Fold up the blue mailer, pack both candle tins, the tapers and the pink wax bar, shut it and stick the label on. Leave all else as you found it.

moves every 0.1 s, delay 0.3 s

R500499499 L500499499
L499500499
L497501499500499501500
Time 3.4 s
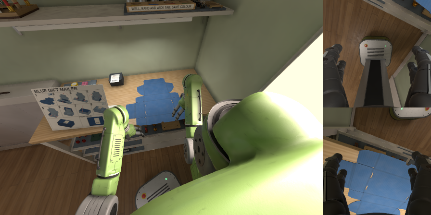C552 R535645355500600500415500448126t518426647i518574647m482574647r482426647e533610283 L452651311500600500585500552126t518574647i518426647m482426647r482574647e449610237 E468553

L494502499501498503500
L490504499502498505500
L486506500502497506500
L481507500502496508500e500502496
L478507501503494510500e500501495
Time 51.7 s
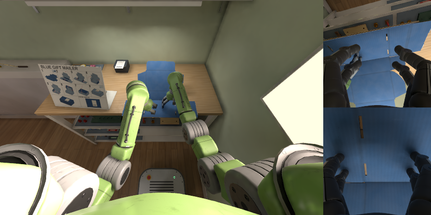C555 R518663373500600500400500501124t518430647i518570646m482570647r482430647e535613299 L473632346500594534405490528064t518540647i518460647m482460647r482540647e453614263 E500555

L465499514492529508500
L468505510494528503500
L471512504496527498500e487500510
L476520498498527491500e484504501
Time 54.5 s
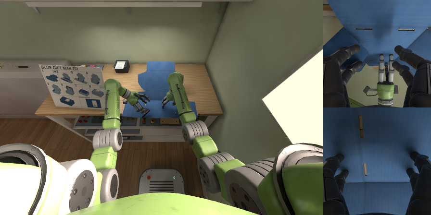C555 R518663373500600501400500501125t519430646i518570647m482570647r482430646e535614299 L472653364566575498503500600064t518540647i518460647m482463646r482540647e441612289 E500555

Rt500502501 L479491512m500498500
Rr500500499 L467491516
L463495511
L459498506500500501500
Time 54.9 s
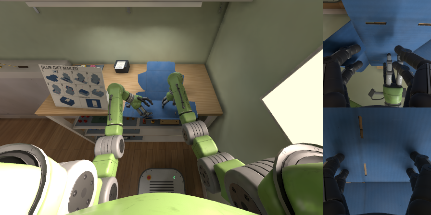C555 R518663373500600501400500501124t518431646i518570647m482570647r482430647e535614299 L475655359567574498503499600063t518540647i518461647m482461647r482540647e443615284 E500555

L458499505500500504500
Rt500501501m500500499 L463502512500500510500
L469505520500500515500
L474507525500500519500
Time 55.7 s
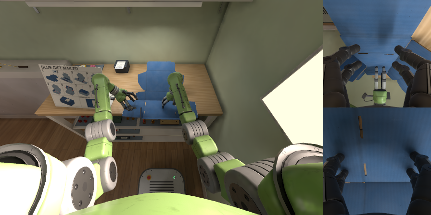C555 R518663373500600500400500501124t518430647i518570647m482570646r482430646e535614299 L446655371553585498503501600064t518540647i518460647m482460647r482540647e434607299 E500555

Re501503498 L503507541e501482537
L518505533501500499500
L529503518501500496500
L533500503501500493500
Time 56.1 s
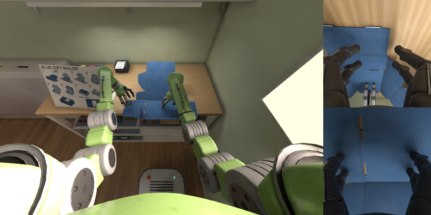C555 R518663373500600500400500501124t518430647i518570647m482570647r482430646e535614299 L438658384534594498503501600064t518540647i518460647m482460647r482540647e434602310 E500555

Rr500500501 L530500492501500492500
L518497480501500492500
Rr500501501 L507495471500499491500
Ri500497501 L503491467500500489500
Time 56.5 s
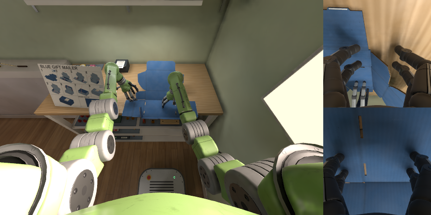C555 R518662373500600500400500501124t519430647i518570647m482570647r482430646e535612298 L447659393539592498503501600064t518540647i518460647m482460647r482540647e436597318 E500555

L506489468500500488500
L515488474499501487500
L523488481499501487500r500497500
Rm500500499 L530489491499501489500r500496500
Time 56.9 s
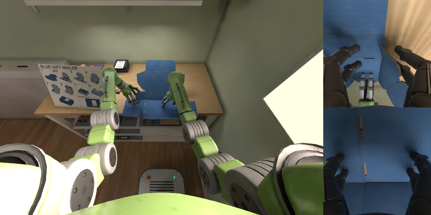C555 R518662373500600500400500501124t519430647i518570647m482570647r482429647e535613298 L452656383550586499503499600064t518540647i518460647m482460647r482542647e436604308 E500555

L533492499499500492500r500495499
L533496506
L530501509
Rm500500501 L526504511
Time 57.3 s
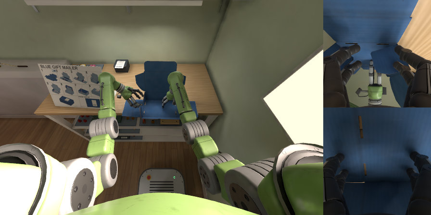C555 R518662373500600500400500501124t518430647i518570647m482570647r482429647e535613299 L460652375564577499502500600064t518540647i518460647m482460647r482541647e437607301 E500555

Rt500500501 L521507512r500501500
L517509513
Rt499500500i500497502r500502500 L513509511r500502501
L497499501
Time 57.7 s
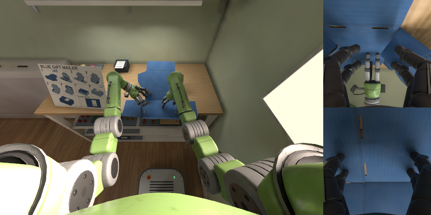C555 R518662373500600500400500501124t518430647i518570646m482570646r482430647e535613299 L472651378567575498503500600064t518540647i518460647m482460647r482537646e440607303 E500555

L482490491501500500500t500502500
Ri500497501m500499500r500501500 L482489490
Rt500499500 Lt501501499
hold
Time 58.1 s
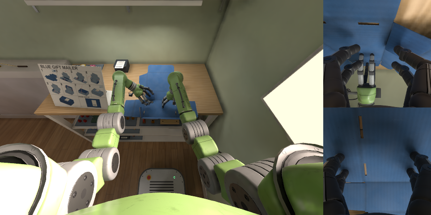C555 R518662373500600500400500501124t518430647i518570647m482571647r482430647e535612298 L476654382567575498503500600063t518539647i518460647m482460647r482539647e442606306 E500555

hold
L486499498500500501500r500501500
L470498497500500503500t499500501
L459497497500500503500
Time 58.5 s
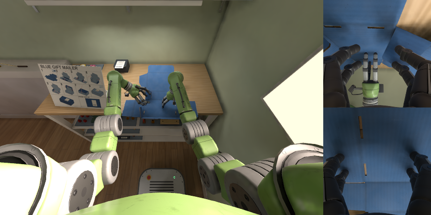C555 R518662373500600500400500501124t518430647i518570647m482570647r482430646e535612299 L471651380567575499503499600064t519540646i518460647m482460647r482539647e440607304 E500555

L459497499500500503500
Ri500497500r500500501 L473498499
hold
L501499499
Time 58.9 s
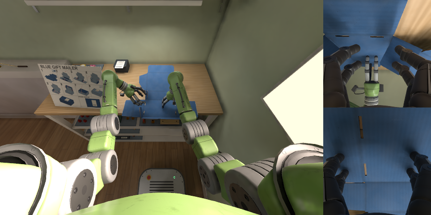C555 R518662373500600500400500501124t518430647i518570647m482570646r482430646e535612299 L461650379565576499503499600065t518541647i518460647m482460647r482540647e436605304 E500555

Rr500501500
Ri500498501
Rt500501500
hold
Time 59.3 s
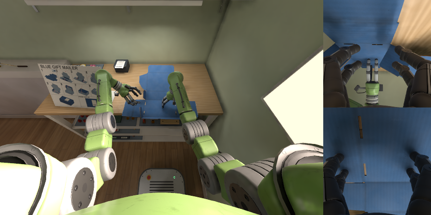C555 R518662373500600500400500501124t518429647i518570646m482570647r482430647e535613298 L454650379564577499503499600065t518540647i518460647m482460647r482540647e433604305 E500555

L489496496499500501500
L470490490
L464488485496494501500
Ri500497502m500498501 L472494482490485502500
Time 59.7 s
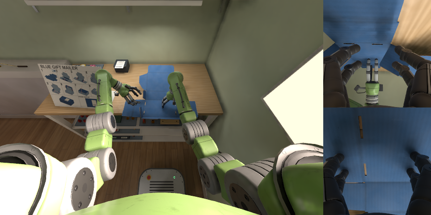C555 R518662373500600500400500501124t518430646i518570646m482570646r482430646e535613298 L454650379564577499503500600065t518540647i518460647m482460647r482540647e433604305 E500555

L484500481486479503500
L490502482484477503500
L492502482483476503500
L491503482482475503500
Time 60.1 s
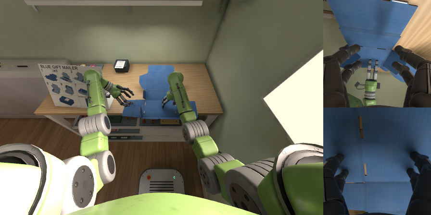C555 R518662373500600500400500501124t518430646i518570647m482570647r482430646e535613298 L441647373562579500489509599065t518540647i518460647m482460647r482540647e429601301 E500555

L491503482483475503500
L491503482483475503500
Rt501501500 L491503482483475504500
Ri500498500 L491503482483475504500
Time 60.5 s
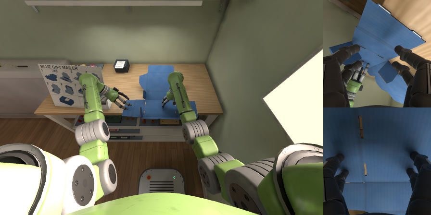C555 R518662373500600500400500501124t518430646i518570647m482570647r482430646e535613299 L437648366558582502455529585065t518540647i518460647m482460647r482540647e429601294 E500555

L492503483483475503500
L492502483483475503500
Rt500501501 L492503482483475503500e502496491
L491503482483475503500e501500491
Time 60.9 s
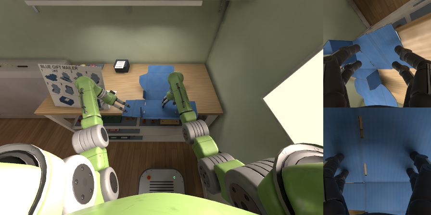C555 R518662373500600500400500501124t519430646i518570647m482570647r482430646e535613299 L433649359552585503428543555065t518540647i518460647m482460647r482540647e430600287 E500555

Rr500500501 L494509485485479503500e501505494
Rm500499500e501503499 L498518490489486502500e501510496
L502529495494492501500
L505535498
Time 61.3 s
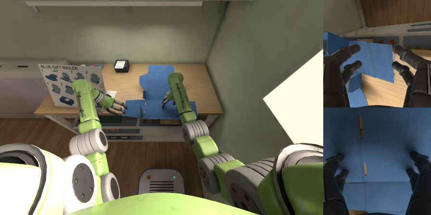C555 R518662373500600501400500501124t519430646i518570646m482570647r482430646e535613299 L428651352548588501413548515065t518540647i518460647m482460647r482540647e431599282 E500555

Rr500501500 L513529499
Ri500498501 L523512499
L524491500
L517474500
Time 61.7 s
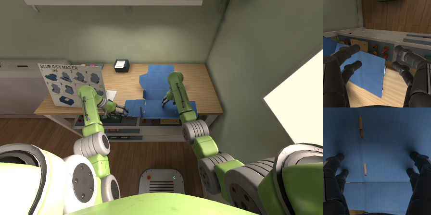C555 R518662373500600501400500501124t519430647i518570646m482570646r482430647e535612299 L429663350547588498412547502065t518540647i518460647m482460647r482540647e432604281 E500555

L511464503
Rt499501500e501502498 L512461506r500499500e502487505
L517462507500500501500e504492506
L521463507500501503500e507493506
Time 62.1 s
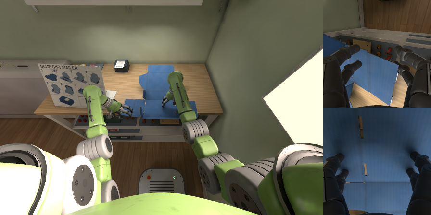C555 R518662373500600500400500501124t519430647i518570646m482570646r482430647e535612299 L437658350547588499412547502065t518540647i518460647m482460647r482541647e435604279 E500555

Re501503499 L526465505500501504500e509492506
Rt500501501e501502499 L529467505500500504500e510493505
Ri500497502 L533472503500500504500r500497500e512494505
Re501502499 L536475502500500504500r500497499e513496504
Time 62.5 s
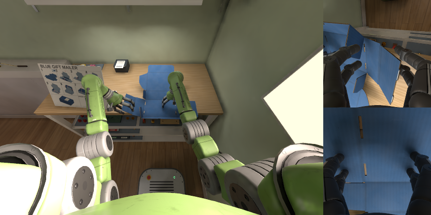C555 R518662373500600500400500501124t518430646i518570646m482570646r482430647e535612299 L444643352544590499410544503065t518540647i518460647m482460647r482542647e437600280 E500555

Re501502499 L539481500500501504500r500496499e514497503
Re501502498 L541486500500501503500e514498503
L542491499500500503500
Ri500498500m500500501 L543493499500500503500r500497500
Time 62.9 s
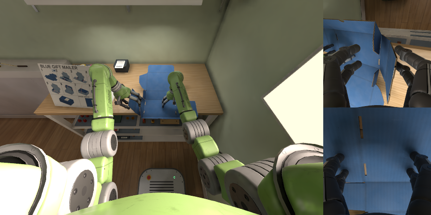C555 R518662373500600500400500501124t518430647i518570647m482570646r482430647e535611299 L457631354538592499408538502065t518540647i518460647m482460647r482541647e442597281 E500555

Rm500500501 L529491499503500502500
Rm500499500 L508484499509500500500
Rm500499500 L492478497513500499500
L487477497515500499500
